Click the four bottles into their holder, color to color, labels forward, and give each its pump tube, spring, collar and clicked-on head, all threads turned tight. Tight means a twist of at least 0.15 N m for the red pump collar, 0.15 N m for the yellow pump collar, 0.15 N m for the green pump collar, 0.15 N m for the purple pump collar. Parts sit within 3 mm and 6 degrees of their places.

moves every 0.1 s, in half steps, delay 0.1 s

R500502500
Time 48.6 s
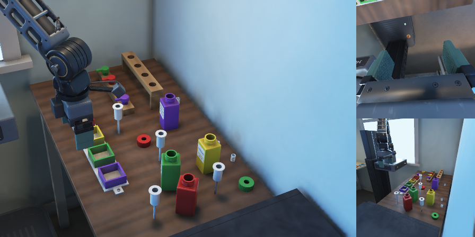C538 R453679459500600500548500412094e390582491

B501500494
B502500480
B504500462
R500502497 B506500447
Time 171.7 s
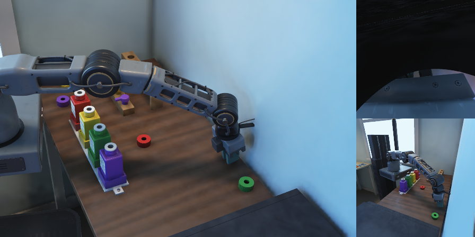C538 R553741510520598510545500411013e462667504

R490472502500496500500
R465460505500484500500
R435460509500470500500
R414462512500462500500
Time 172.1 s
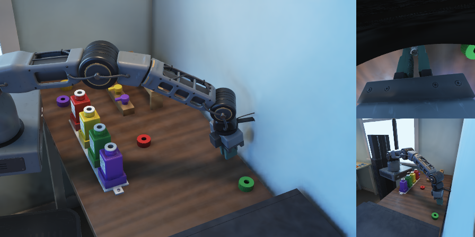C538 R549736510519597511550500414013e460657504

R405468514500460500500
R401472516499458502500
R399470515500456503500
R401472516500456503500
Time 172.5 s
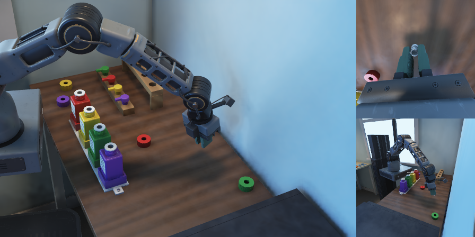C538 R529727513516597516574499433013e450633505

R399472515500456500500
R399470515500456500500
R400470513500456503500
R399470515500456503500
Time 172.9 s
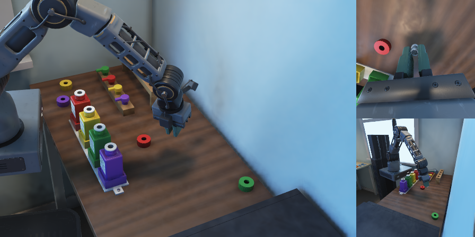C538 R507720516510597521592499460013e436618505

R399470515499456502500
R399470515499456502500
R399470515500456503500
R400470513500456503500
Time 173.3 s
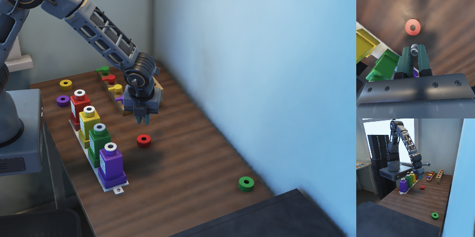C538 R485713519503598522600499492013e421607506

R400470513502456501500
R402472515500456500500
R408474514499458502500
R424480510500466503500
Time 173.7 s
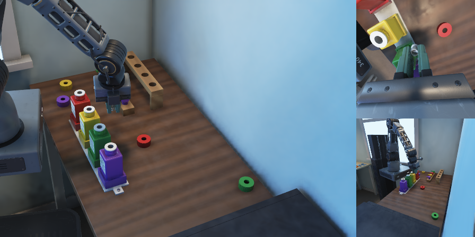C538 R463706522496597522597499525013e402600506

R442490507500474503500
R465504505499484502500
R482514503500492500500
R493512502502496501500
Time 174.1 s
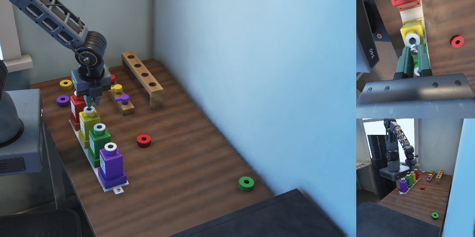C538 R449703523490598520590500544013e391598505

R497506500
hold
hold
hold
R503506500
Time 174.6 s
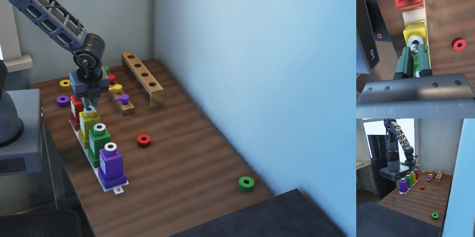C538 R448705523490597520589500545013e392598506

R503510500
R501512498
R500512500
R500510500
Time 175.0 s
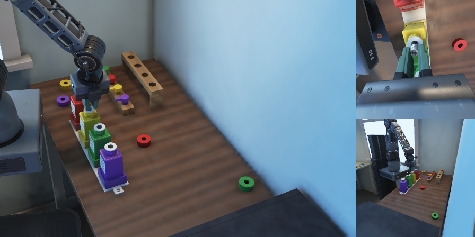C538 R448706523489597520589500545013e393599506

R500510500
R500512500
R500512500
R500512500
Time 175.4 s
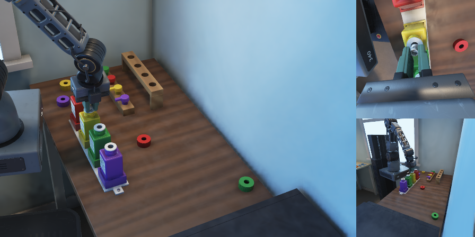C538 R449708523489597520589500545013e395599506

R500512500
R500510500
R500510500
R500508500
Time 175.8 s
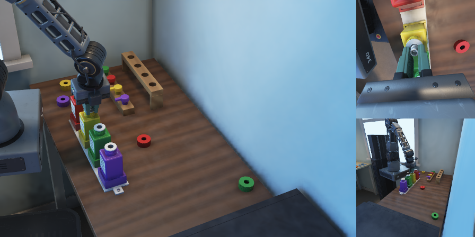C538 R448710523490597520589500545013e397599506

hold
hold
R500502500498500499513
hold
hold
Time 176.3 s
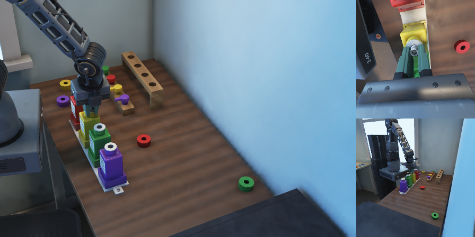C538 R448711523490597520589500545013e397599506

hold
hold
hold
hold
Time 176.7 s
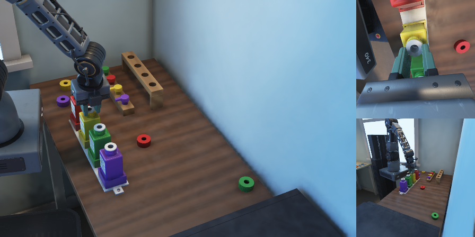C538 R448711523490598520589500545026e397599506

hold
R499486502500498500534
R495470506500494500500
R483458527497486497500
R468456548494478498500
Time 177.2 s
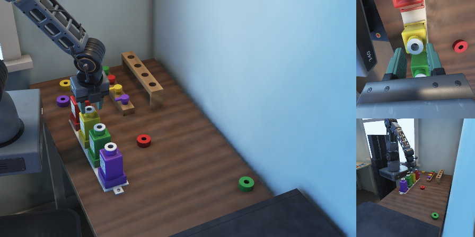C538 R448707524490598520588500547044e394599506

R455468567494474498500
R449486577495472496500
R447500583495470496500
R446508587495470496500
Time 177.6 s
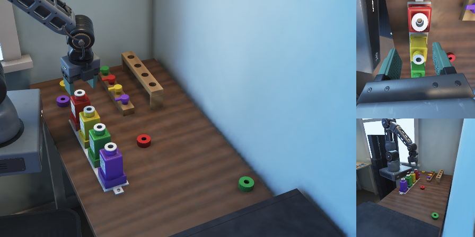C538 R439700538490599513578500563060e383598504

R446514587497470495500
R445520585497470495500
R448530582497470495500
R453540578497470495500
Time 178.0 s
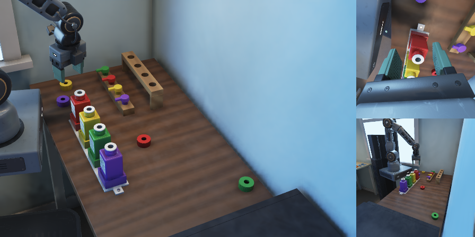C538 R427702556492599506561500579060e386598506

R457558571497470495500
R466576557497470495500
R479590535498472493500
R492594516499472494500
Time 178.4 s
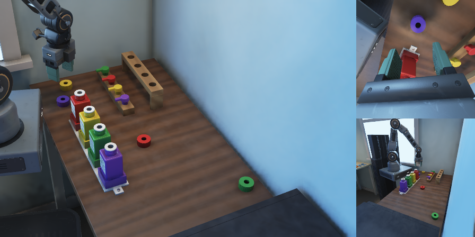C538 R417714571495600501542501591060e393600521

R499578504501478496500
R502562501501482496500
R500544500500488497500
R500530500
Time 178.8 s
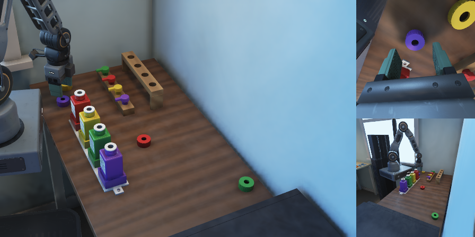C538 R416731573499600500525500597060e399606536

R500516500
R500506500500500500500
hold
hold
R501512498
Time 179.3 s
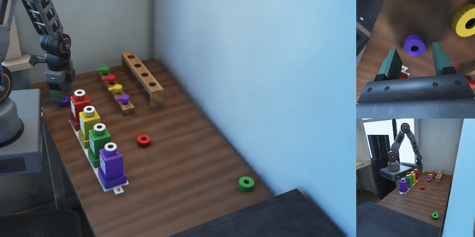C538 R416734573500600500523500597060e401608540

R501524496
R501528498
R501528498
R500524500
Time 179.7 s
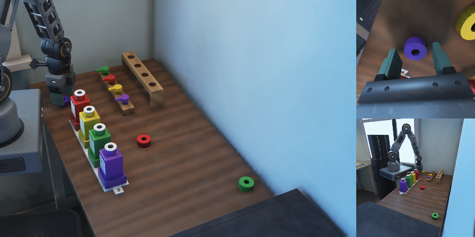C538 R416738573500600500523500597060e402611543

R500518500
R500512500
hold
hold
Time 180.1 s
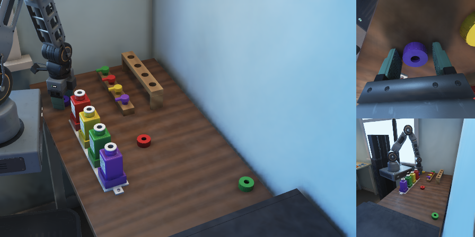C538 R416742573500600500523500597060e404613546

R500500500500500500477
hold
hold
hold
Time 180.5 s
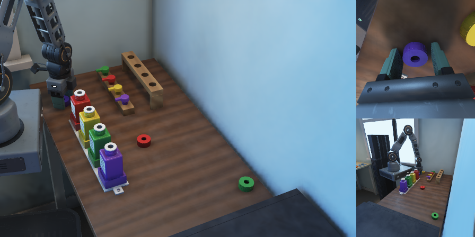C538 R416742573500600500523500597051e404613546

hold
hold
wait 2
R500486500
R500466500
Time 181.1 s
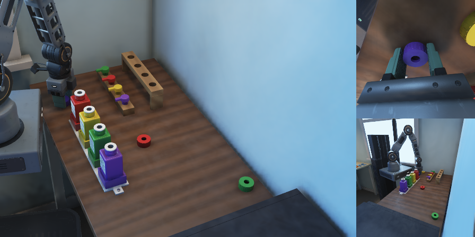C538 R416742573500600500523500597041e404613546

R498440499500502500500
R498420499500506500500
R500406497500508500500
R501400498500508500500
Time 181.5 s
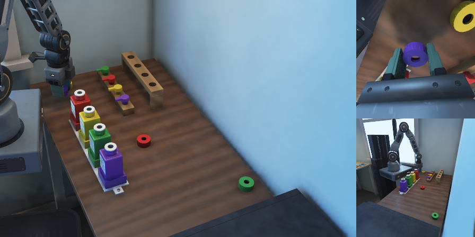C538 R416729573500600500525500597041e398605534

R504398493498508499500
R510402482497508500500
R523416460499508502500
R537436437500508500500
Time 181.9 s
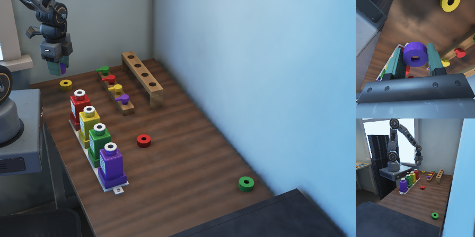C538 R417706571500600500531500595041e389599515

R546458419500508500500
R553476411497508500500
R553490409497508500500
R554500407498508499500
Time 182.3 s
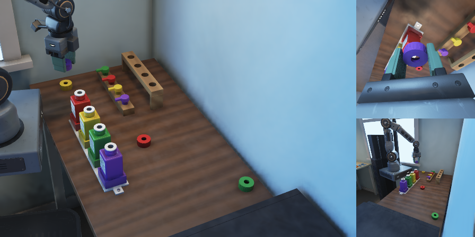C538 R427695555500600500536500593041e381598501

R555506405498508499500
R555508405498508499500
R555510405498508499500
R555510405498508499500
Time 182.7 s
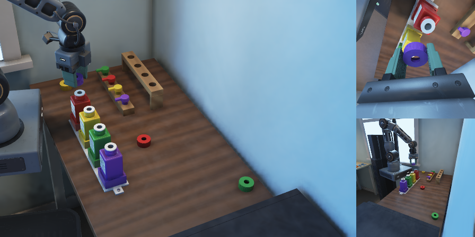C538 R439695534500600501542499591041e376599500

R555510405497508500500
R555510405497508500500
R555510405498508499500
R555508405498508499500
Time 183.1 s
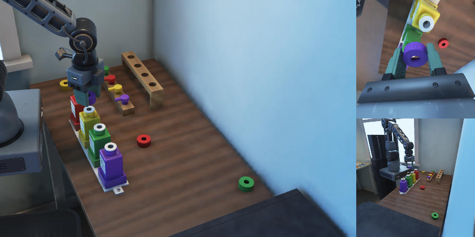C538 R451696514499600501547500588041e382598504

R554508407498506499500
R553510409498506499500
R544514425497506500500
R533516444497506500500
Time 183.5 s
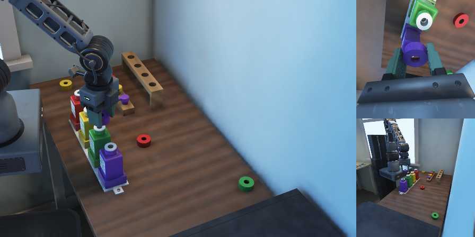C538 R463698494500600501552499585041e394599503

R521520465
R510522482
R505516491
hold
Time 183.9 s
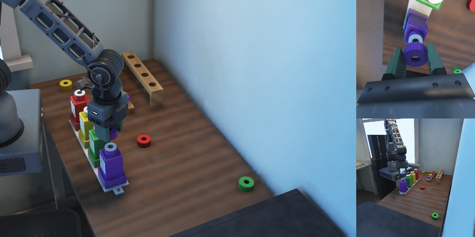C538 R468701486500600500554500584041e402600501

hold
hold
R502512501
R502522501
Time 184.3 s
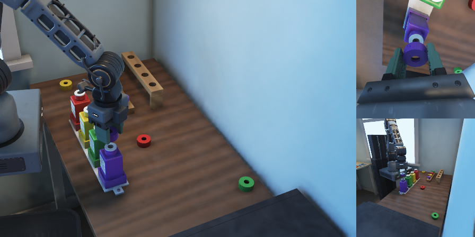C538 R468702485500600500554500584041e402600500

R502526501
R500526500
R500524500
R500520500
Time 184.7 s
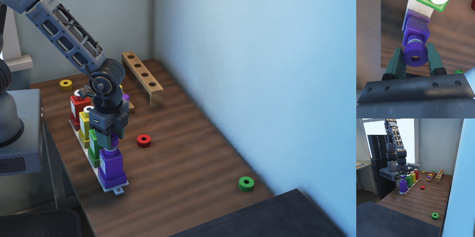C538 R468707485500600500554500584041e406601500

R500516500
R500512500
R500508500
R500506500
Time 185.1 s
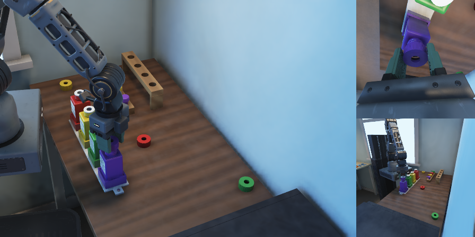C538 R468710485500600500554500584041e408602499

R500506500
R500508500
R500508500
R500506500
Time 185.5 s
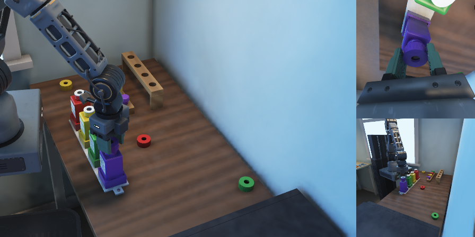C538 R468711485500600500554500584042e409602499

hold
hold
hold
R500502500500528500500
R500502500500556500500
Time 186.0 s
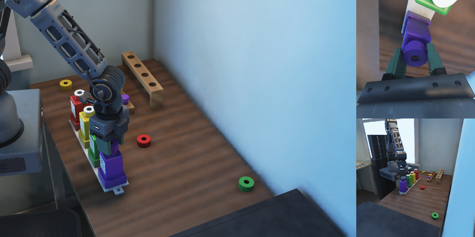C538 R468712485500600500556500583041e409602499

R500502500501580498500
R500502500501596498500
R502502501500602500500
R502502501501604498500
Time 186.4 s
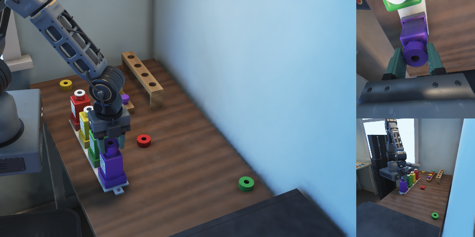C538 R468712485500600500595500532041e409602499

R502502501501604498500
R502502501501604498500
R502502501501604498500
R502502501501604498500
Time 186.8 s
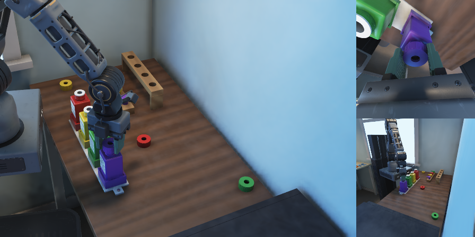C538 R467712485500600500589500455041e409602499

R503502503500604497500
R503502503498604499500
R503502503500606500500
R503502503501604498500
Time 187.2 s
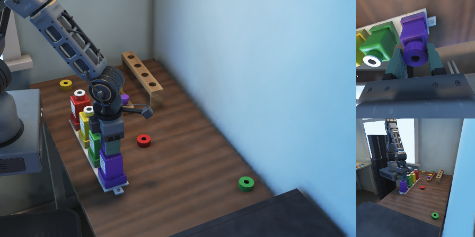C538 R467712485499600500530500405041e409602499

R504502501500604497500
R504502501500602497500
R504502501501604498500
R504502501500604500500
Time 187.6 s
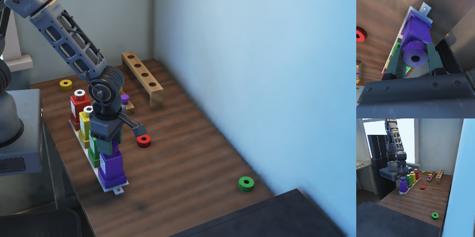C538 R467712486500600500453500412041e409602499

R504502501500606500500
R504502501500606497500
R504502501500604497500
R503502500501604498500
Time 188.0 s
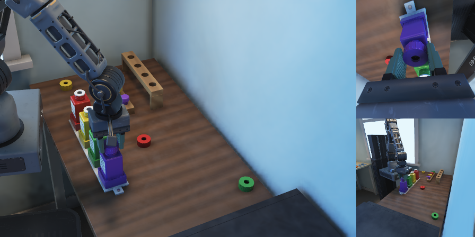C538 R467712486500600500404500473041e409602499

R503502500501604498500
R503502500500604500500
R503502500500602500500
R503502500500604497500
